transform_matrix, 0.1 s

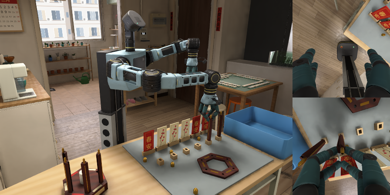R 582 -170 155, 0 0 -100, -77 -64 0, 7, tips 19 -12 130, 19 12 130, -19 5 128, -19 -6 127. L 430 131 291, 0 0 -100, 0 -100 0, 112, tips 19 66 131, 19 -66 131, -19 -66 131, -19 66 131. Base. Camera 677 -1262 620, -36 88 -32, 93 37 -1
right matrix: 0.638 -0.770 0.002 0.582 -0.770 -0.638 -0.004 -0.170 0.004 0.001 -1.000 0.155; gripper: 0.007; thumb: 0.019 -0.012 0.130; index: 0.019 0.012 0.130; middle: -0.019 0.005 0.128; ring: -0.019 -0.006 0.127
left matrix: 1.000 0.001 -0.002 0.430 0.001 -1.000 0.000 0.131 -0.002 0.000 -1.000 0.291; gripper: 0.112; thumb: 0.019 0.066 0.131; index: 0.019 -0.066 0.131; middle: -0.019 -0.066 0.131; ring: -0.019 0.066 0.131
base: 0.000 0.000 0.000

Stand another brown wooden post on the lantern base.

right matrix: 0.638 -0.770 0.002 0.582 -0.770 -0.638 -0.004 -0.170 0.004 0.000 -1.000 0.156; gripper: 0.000; thumb: 0.019 0.005 0.122; index: 0.019 -0.014 0.116; middle: -0.019 -0.013 0.117; ring: -0.019 0.012 0.118
left matrix: 1.000 0.001 -0.001 0.430 0.001 -1.000 0.001 0.131 -0.001 -0.001 -1.000 0.291
